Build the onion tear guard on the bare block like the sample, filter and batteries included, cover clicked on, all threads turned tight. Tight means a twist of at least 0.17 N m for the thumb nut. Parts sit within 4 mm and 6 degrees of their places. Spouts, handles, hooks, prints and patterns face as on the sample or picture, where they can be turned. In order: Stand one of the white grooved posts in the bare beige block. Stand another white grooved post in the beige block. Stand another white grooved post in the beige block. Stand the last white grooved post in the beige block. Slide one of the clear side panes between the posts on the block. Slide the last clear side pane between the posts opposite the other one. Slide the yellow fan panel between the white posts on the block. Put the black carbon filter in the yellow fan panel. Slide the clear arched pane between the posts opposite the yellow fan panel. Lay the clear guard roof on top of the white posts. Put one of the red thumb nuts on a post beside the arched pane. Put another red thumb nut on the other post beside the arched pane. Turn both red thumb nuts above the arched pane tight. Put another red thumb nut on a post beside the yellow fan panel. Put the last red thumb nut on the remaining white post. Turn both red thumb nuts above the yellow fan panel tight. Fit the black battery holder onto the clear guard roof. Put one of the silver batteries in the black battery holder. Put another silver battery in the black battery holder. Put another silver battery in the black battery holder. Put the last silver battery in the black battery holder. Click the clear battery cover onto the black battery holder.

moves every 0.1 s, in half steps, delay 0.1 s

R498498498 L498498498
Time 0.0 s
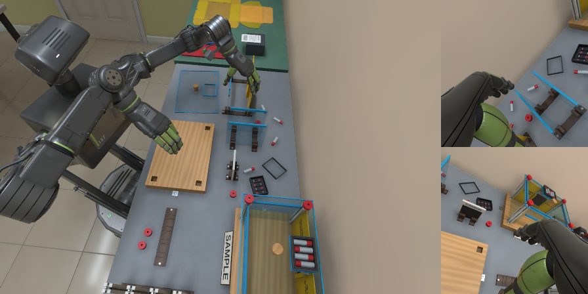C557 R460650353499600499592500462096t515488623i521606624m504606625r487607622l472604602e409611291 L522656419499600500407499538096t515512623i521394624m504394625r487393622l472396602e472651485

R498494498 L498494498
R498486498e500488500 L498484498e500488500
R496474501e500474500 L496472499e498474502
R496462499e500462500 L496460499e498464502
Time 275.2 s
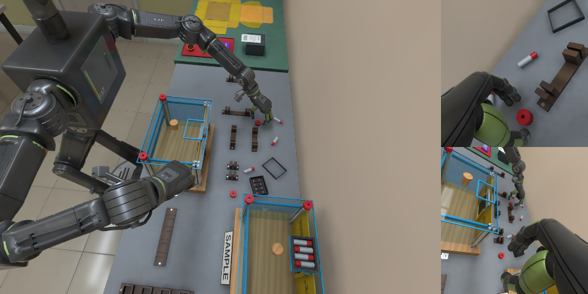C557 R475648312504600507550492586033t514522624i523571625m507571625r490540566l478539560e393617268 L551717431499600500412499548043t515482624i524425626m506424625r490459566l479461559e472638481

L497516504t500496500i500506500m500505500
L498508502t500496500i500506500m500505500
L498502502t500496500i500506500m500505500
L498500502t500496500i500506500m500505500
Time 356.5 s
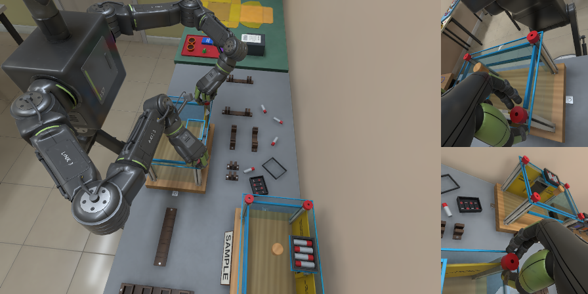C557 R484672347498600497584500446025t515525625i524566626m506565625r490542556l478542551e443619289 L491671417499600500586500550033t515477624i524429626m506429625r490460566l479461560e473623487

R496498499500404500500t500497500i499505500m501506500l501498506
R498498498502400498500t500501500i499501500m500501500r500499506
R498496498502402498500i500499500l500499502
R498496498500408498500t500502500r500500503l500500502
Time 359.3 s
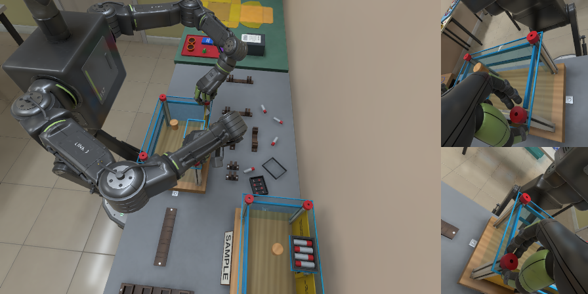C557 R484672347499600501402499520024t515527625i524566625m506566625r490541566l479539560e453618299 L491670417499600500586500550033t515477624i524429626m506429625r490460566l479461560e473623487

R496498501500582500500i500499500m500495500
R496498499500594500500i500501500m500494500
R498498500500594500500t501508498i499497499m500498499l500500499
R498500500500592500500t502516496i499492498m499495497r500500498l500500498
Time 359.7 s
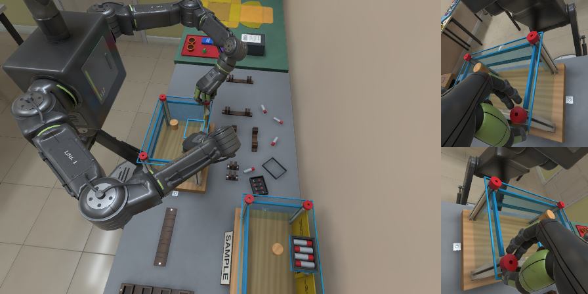C557 R483672347499600500429499570023t515526625i524565626m507562626r490541566l479539560e445620291 L491670417499600500586500550033t515477624i524429626m506429625r490460566l479461560e473623487

R498498500500594500500t503523493i499489497m499492495r500500497l500500497
R498498502500592500500
R498498502500592500500m500491496r500500497l501501497
R498498502498594500500r500500497
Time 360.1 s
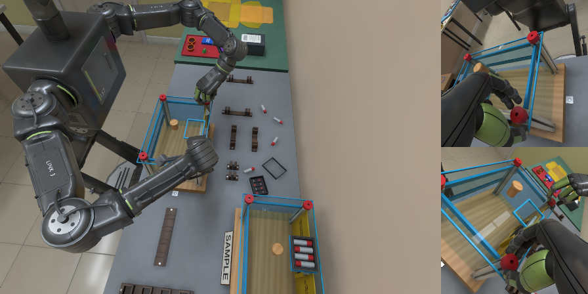C557 R484672347500600499489501599019t512529624i524563625m506563625r490541563l479539557e431621280 L491670417499600500586500550033t515477624i524429626m506429625r490460566l479461560e473623487

R498498502498594500500t507521494m500490496l501501498
R498498502500592500500t509521494r500500497l500500498
R500498502500588500500
R500498502500576500500t512521494i497491497m499489496r500501497l500500498
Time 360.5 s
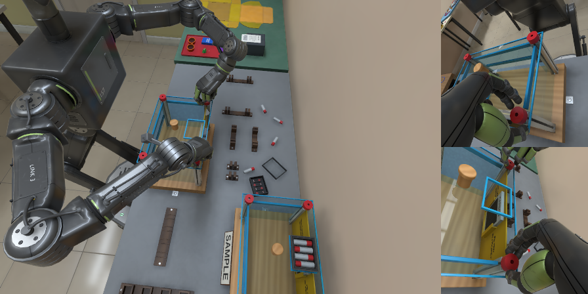C557 R483673347499600498554502584018t509530624i525562625m507563625r490541559l479540554e420619274 L491670417499600500586500550033t515477624i524429626m506429625r490460566l479461560e473623487

R500498502500554500500
R500498502500500500500t516521493l500501498
Rm499488495r499501499
hold
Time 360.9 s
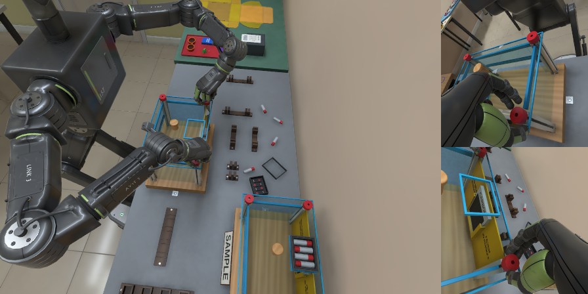C557 R483673347499600498570502572019t509529624i524561625m507564625r491541557l479541552e417619273 L491670417499600500586500550033t515477624i524429626m506429625r490460566l479461560e473623487

Rt515522493m499489495r499501499l500501499
R498498502
hold
R498498502500508500500t515529489i497488496m499486494r500501500
R498498502500518500500t515531488m499485493
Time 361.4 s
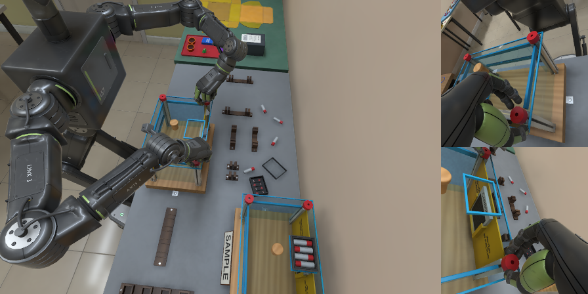C557 R483673347499600498569502572019t511529624i524561625m506563625r490542556l478542551e418619273 L491670417499600500586500550033t515477624i524429626m506429625r490460566l479461560e473623487

R498498502500524500500i497487495
R500498502500526500500
R500498502498522500500
R498498502498516500500
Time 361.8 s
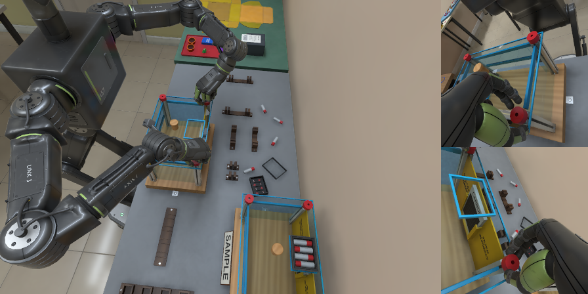C557 R483673347499600498580502560018t511529624i524561625m506563625r490543556l478542551e417619273 L491670417499600500586500550033t515477624i524429626m506429625r490460566l479461560e473623487

R498498500500512500500t516531487
R500498500500510500500
R498498502500498500500
Rt517531487
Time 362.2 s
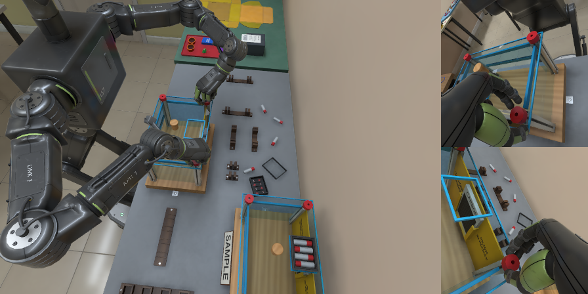C557 R483673347499600498583502555018t511529624i524561625m506563625r490543556l478542551e418619273 L491670417499600500586500550033t515477624i524429626m506429625r490460566l479461560e473623487

R498498502500500500500
hold
hold
Rt514525491i498489497m499487495
Rt506510498i499496499m500495498
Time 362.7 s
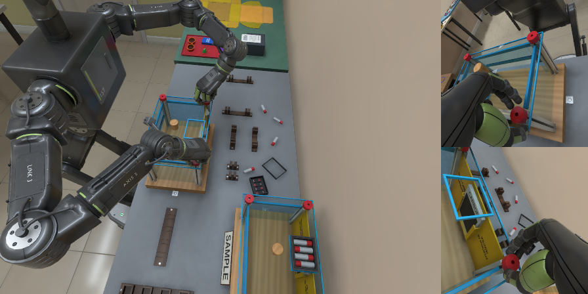C557 R483673347499600498582502557019t513529624i524561625m506564625r490543556l478542551e418619273 L491670417499600500586500550033t515477624i524429626m506429625r490460566l479461560e473623487

Rt500499500i500501500m500501500
Rt500497500i500503500m500503500
Rt501496500i500505500m500504500
Rt502494500i500508500m500507500r500500503l500499501
Rt502496500m500504500r500498506l501498505
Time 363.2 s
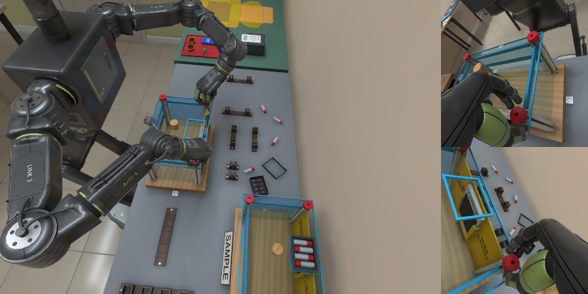C557 R483673347499600498582502557027t512525624i524566625m506568625r490543556l478542551e418619273 L491670417499600500586500550033t515477624i524429626m506429625r490460566l479461560e473623487

Rt502498500r500499504l500498504
Rr500498505l501498506
Rt501501500
R498496502r500498503l501500504
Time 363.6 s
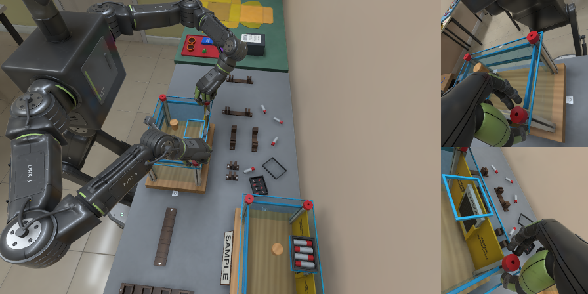C557 R483673347499600498583502556034t514522624i524571625m506571625r490541562l478539556e418619273 L491670417499600500586500550033t515477624i524429626m506429625r490460566l479461560e473623487

R500492502r500500502l500500502
R500490502r500500502
hold
R498496502
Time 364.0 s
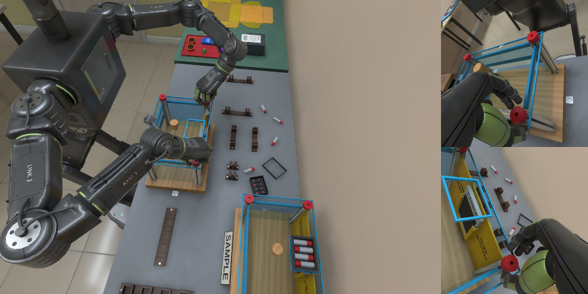C557 R483672347499600498583502556033t515523624i524571625m506571625r490540566l478539559e418619273 L491670417499600500586500550033t515477624i524429626m506429625r490460566l479461560e473623487

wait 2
R498476502t500489500i500511500m500511500 L498476502
R502458502t500477500i500523500m500523500 L497454504500498500500
R516460503500504500500t500475500i500524500m500524500 L497444516500490500500
R536478502500508500500 L497448530498478500500
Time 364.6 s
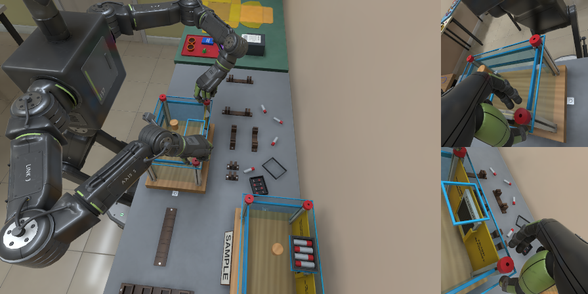C557 R484667347499600498583502556055t515512625i524582626m506582626r490540566l478539559e418617273 L491666417499600500586500551033t515477624i524429626m506429625r490460566l479461560e473621487

R564506504500512500500 L499456546498470500500
R588530506500514500500 L499466557498464502500e466486563
R598544506500516500500 L498472561496462501500e459486566
R599550502498518498500 L498476561496462501500
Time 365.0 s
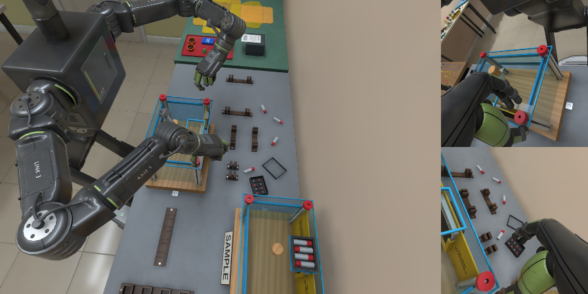C557 R497668347498600499587502550087t515496624i524597625m506597626r490540566l478539559e427618277 L491656426499600499574501567033t515477624i524429626m506429625r490460566l479461560e467618498

R597556501498518498500e564518545 L495480560498462502500
R595556501500516498500 L495478560498462502500
R595556501500516498500 L496478560498464500500
R593562503500518498500 L498480561498464500500
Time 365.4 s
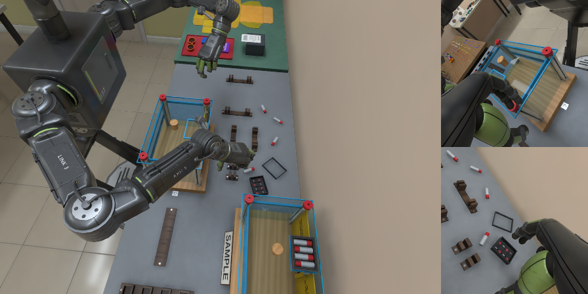C557 R518679348498600498592503538087t515496624i524597625m506597626r490540566l478539559e441622287 L491652438499600497552503585033t515477624i524429626m506429625r490460566l479461560e456616512

R589568502498518498500 L497480558498462502500
R581576501498516498500 L497480558498462502500
R563582500500514498500 L496480560498462502500
R545582499500514498500 L496480560498462500500e442494535
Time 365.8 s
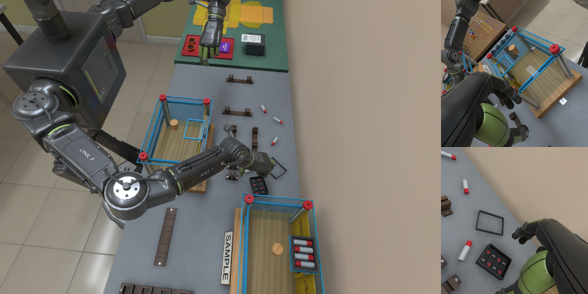C557 R535692348498600498596503528087t515496624i524597625m506597626r490540566l478539559e452630300 L490648450499600495530505595033t515477624i524429626m506429625r490460566l479461560e444616522

R525566498499510496500 L495480558498462500500e442494531
R509544497499506496500 L495480556498464502500e445494526
R500524498 L497482556498464502500
L497486554498462500500
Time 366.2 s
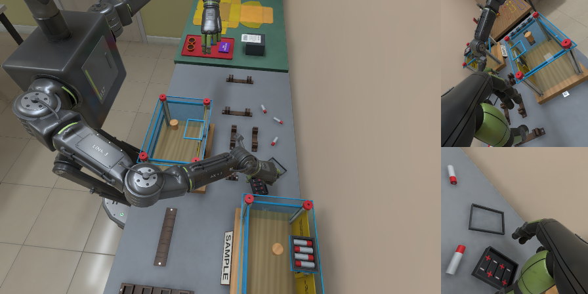C557 R544708348499600498598502520087t515496624i524597625m506597626r490540566l478539559e456638309 L490644464501600493499507600033t515477624i524429626m506429625r490460566l479461560e431615529

L496496550500464500500
L497504544500470500500
L497514530500478502500
L498518514498486500500
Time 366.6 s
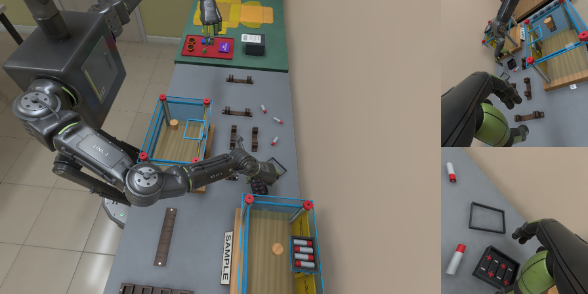C557 R544709348499600498598501520087t515496624i524597625m506597626r490540566l478539559e456638309 L490643476502600492473508596033t515477624i524429626m506429625r490460566l479461560e420616533

L497512504500494500500
hold
hold
hold
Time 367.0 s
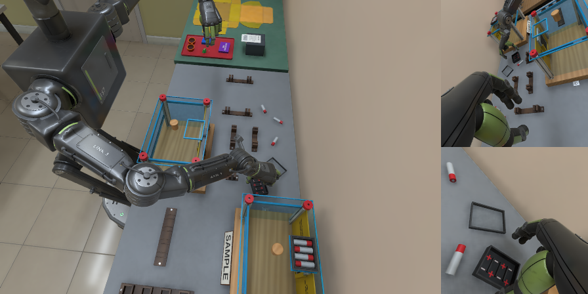C557 R544709348499600498598501520087t515496624i524597625m506597626r490540566l478539559e456638309 L490646478502600492467509594033t515477624i524429626m506429625r490460566l479461560e417616534

hold
hold
R497498495 L497496495
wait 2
L498498498
L498498498
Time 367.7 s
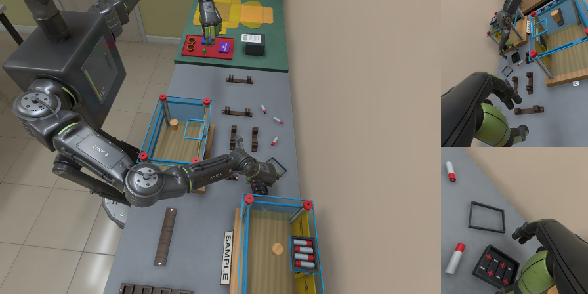C557 R544709348499600498598501520087t515496624i524597625m506597626r490540566l478539559e456638309 L490646477502600492467509594033t515477624i524429626m506429625r490460566l479461560e417616534

Rt500505500i500495500m500496500
R498508498
R501520496500502500500t500504500i500495500m500496500
R501532496t500504500i500495500m500495500
R499536496t500504500i500495500m500495500
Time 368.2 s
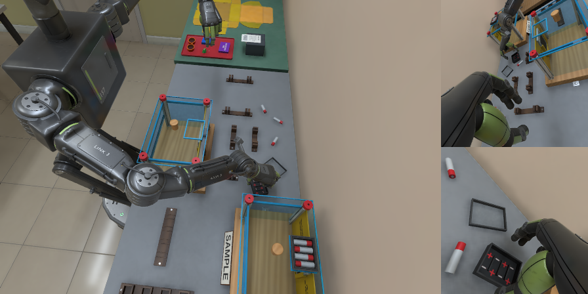C557 R545712348499600498598501519077t515501624i524592625m506593626r490540566l478539559e456640310 L490646477502600492467509594033t515477624i524429626m506429625r490460566l479461560e417616534

R496534497t500504500i500495500m500495500
R498524498t500504500i500495500m500495500e506510515
R498514500t500504500i500495500m500495500
R498508498t500504500i500495500m500495500
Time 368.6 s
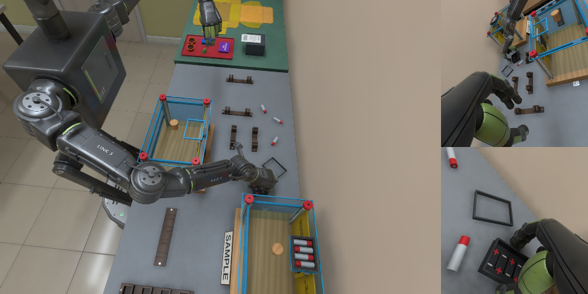C557 R545719348499600498598501519067t515505624i524586625m506587626r490540566l478539559e456643313 L490646477502600492467509594033t515477624i524429626m506429625r490460566l479461560e417616534

Rt500504500i500495500m500495500
Rt500504500i500495500m500495500
Rt500504500i500495500m500495500
Rt500499500i499500500m500494500
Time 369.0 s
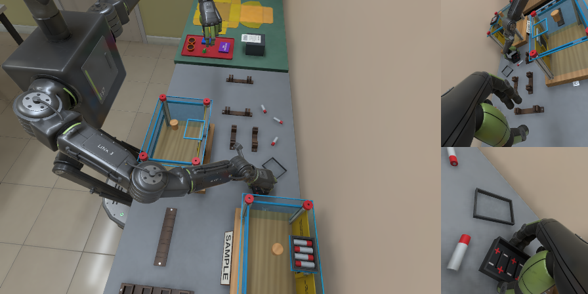C557 R545720347499600497598501519056t515509624i524580625m506580626r490540566l478539559e456644313 L490646477502600492467509594033t515477624i524429626m506429625r490460566l479461560e417616534

Rt500503500i499499500m500498499
Rt501511500i499496500m500497499r500500498l500501498
Rt501519498i500492499m500494498r500500497l501500497
Rt501519498i500492499m500492498r500500497l501501497
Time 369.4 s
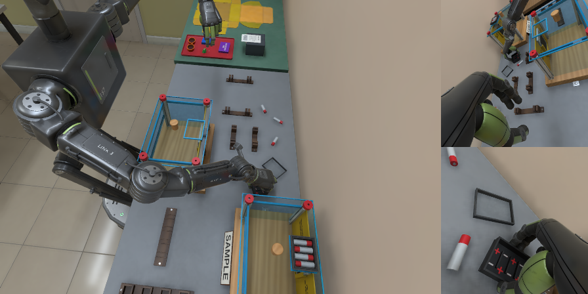C557 R545720347499600497598501519055t515509625i523579625m506579625r490540565l478539559e456644313 L490646477502600492467509594033t515477624i524429626m506429625r490460566l479461560e417616534

Rt501519498i499490499m500490498r500500497l501501497
Rt501518498r500500497
Rr500500497l500500498
Rr500500497l500500498
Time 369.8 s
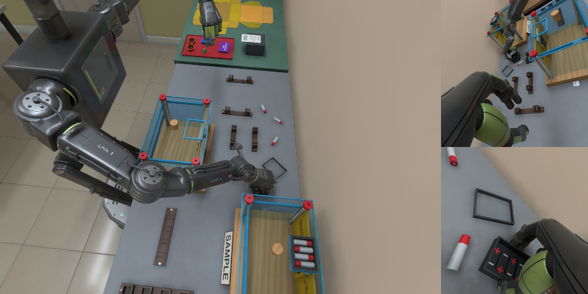C557 R545720347499600497598501519053t515511625i523579626m507579625r490540561l479540555e456644313 L490646477502600492467509594033t515477624i524429626m506429625r490460566l479461560e417616534

R496496499
R496476499r500501497l500501498
R498452500
R498424498500504500500
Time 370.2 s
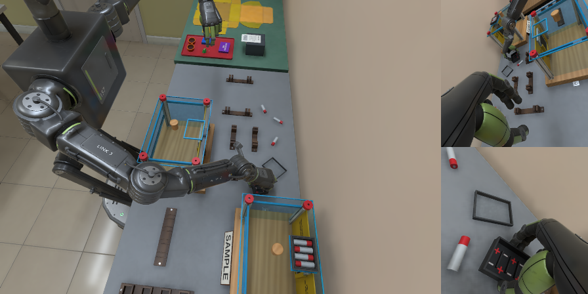C557 R545717347499600498598501519053t515511625i523579626m506579625r490541558l478541552e456643312 L490646477502600492467509594033t515477624i524429626m506429625r490460566l479461560e417616534

R496404501500506500500r500501499l500501499
R489396504500508500500e498446473
R480396509500508500500e496442473
R465400515500508500500r499502499e491446470
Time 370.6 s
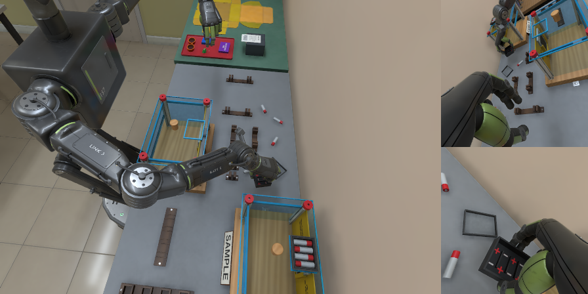C557 R543697348500600497599501514053t515511625i523579626m506579625r490542556l478542551e456634306 L490646477502600492467509594033t515477624i524429626m506429625r490460566l479461560e417616534

R452410521502508502500e490454474
R438420531502510502500
R429434537500510502500
R418448542500510500500
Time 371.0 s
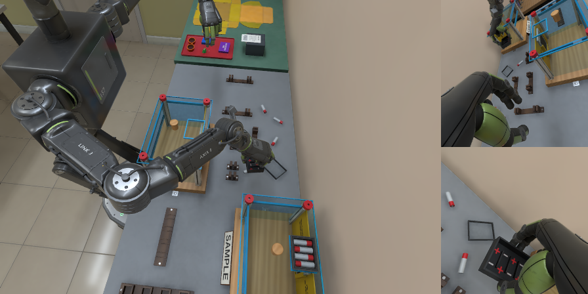C557 R535681353499600498600501508053t515511625i523579626m506579625r490543556l478542551e453623300 L490646477502600492467509594033t515477624i524429626m506429625r490460566l479461560e417616534

R414458543500508500500
R410466546500508502500e499480496
R410472546500508502500e503480505
R407474548500508502500e508484511
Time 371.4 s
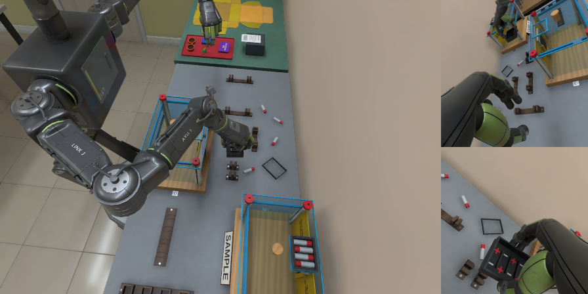C557 R515671363500600497600500500053t515511625i523579626m506579625r489543556l478542551e451619297 L490646477502600492467509594033t515477624i524429626m506429625r490460566l479461560e417616534

R407474548500508502500e513486518
R407474548500508502500e517486521
R409480548502508502500e521484532
R414488547502508502500e526490541
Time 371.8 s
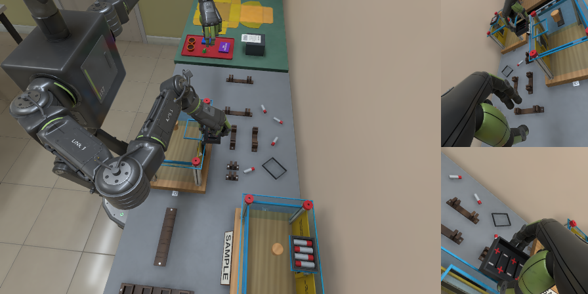C557 R496665373500600497600500494053t515511625i523579626m506579625r489543556l478542551e453615300 L490646477502600492467509594033t515477624i524429626m506429625r490460566l479461560e417616534

R421498540500508502500
R445506528
R470518513500502502500
R487512504
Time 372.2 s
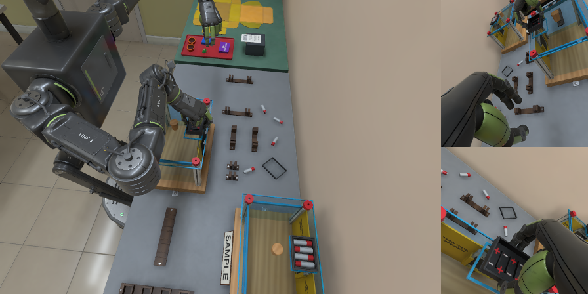C557 R482666381500600497599500489053t515511625i523579626m506579625r489543556l478542551e458614307 L490646478502600492467509594033t515477624i524429626m506429625r490460566l479461560e417616534

hold
R498500500
hold
hold
Rt500518497m500491498
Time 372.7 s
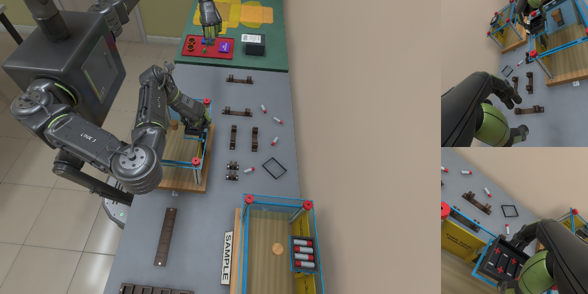C557 R481667381499600497599500489053t515511625i523579626m506579625r489543556l478542551e458615308 L490646477502600492467509594033t515477624i524429626m506429625r490460566l479461560e417616534

R498498498498500498500
R497500495497500493500
R496502497497498491500
R496504497497498491500
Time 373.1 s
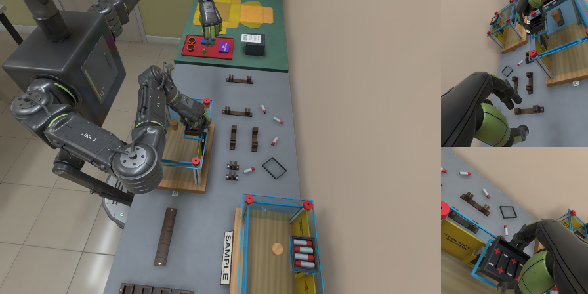C557 R481667381502600496599497489053t514511624i523578626m507579625r489543556l478542551e459615309 L490646477502600492467509594033t515477624i524429626m506429625r490460566l479461560e417616534

R496504497495498491500
R496508497497498493500
R496508501
R493504503
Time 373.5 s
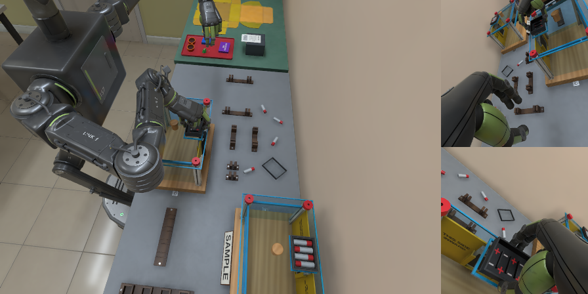C557 R481669381507600493599492491053t514511624i523578626m507579625r489543556l478542551e459616309 L490646478502600492467509594033t515477624i524429626m506429625r490460566l479461560e417616534

R493500503502500502500
R498502500507500507500
R500504498511500510500
R501504496511500510500
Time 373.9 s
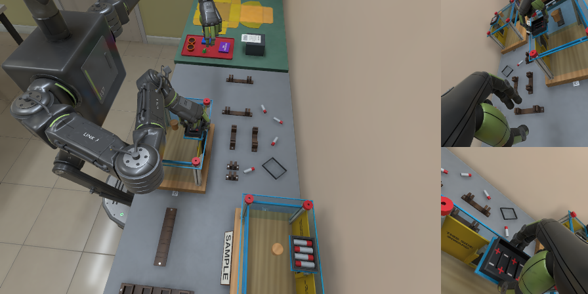C557 R481670381504600496599496490053t514511624i523578626m506579625r489543556l478542551e459617309 L490646477502600492467509594033t515477624i524429626m506429625r490460566l479461560e417616534

R500502498507498507500
hold
hold
hold
R498502500
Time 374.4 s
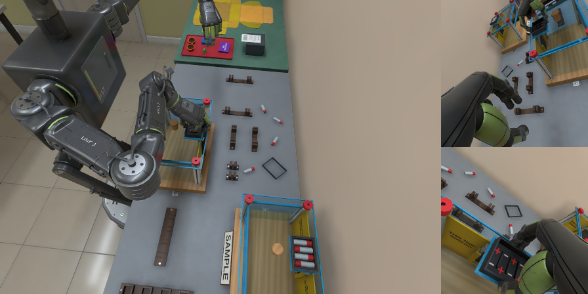C557 R481671381500600500600500490053t514511624i523578626m506579625r489543556l478542551e457618306 L490646477502600492467509594033t515477624i524429626m506429625r490460566l479461560e417616534

R498506500500500502500t502518498m499491498
R498508502
R496508501
R498498498500500500500
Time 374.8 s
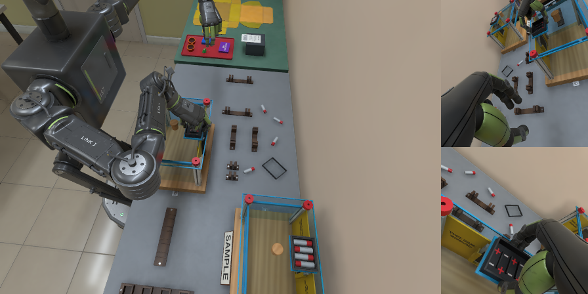C557 R481671381499600500600501490053t514511624i523578626m506578625r489543556l478542551e457619306 L490646477502600492467509594033t515477624i524429626m506429625r490460566l479461560e417616534

hold
hold
hold
R496498499
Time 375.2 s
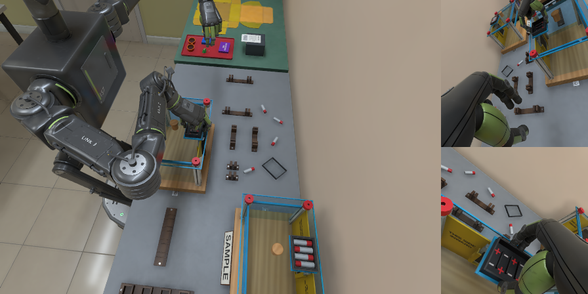C557 R481671381500600500600500490053t515511624i523578626m505578625r489543556l478542551e457619306 L490646477502600492467509594033t515477624i524429626m506429625r490460566l479461560e417616534

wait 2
R496502499502500502500
R496506499
R496508499
R498498498500500500500
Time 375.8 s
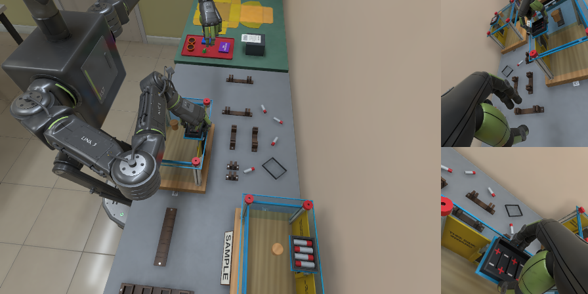C557 R481671381499600501599501490053t514511624i523578626m505578625r489543556l478542551e457619306 L490646477502600492467509594033t515477624i524429626m506429625r490460566l479461560e417616534

hold
R498498500
hold
hold
hold
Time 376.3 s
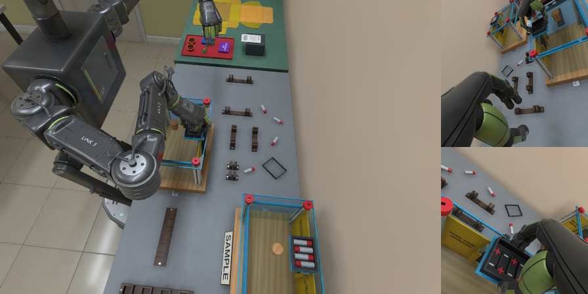C557 R481671381499600500599501490053t514511624i523578626m506579625r489543556l478542551e457619306 L490646477502600492467509594033t515477624i524429626m506429625r490460566l479461560e417616534

R496490499
R496482499
R496484497
hold
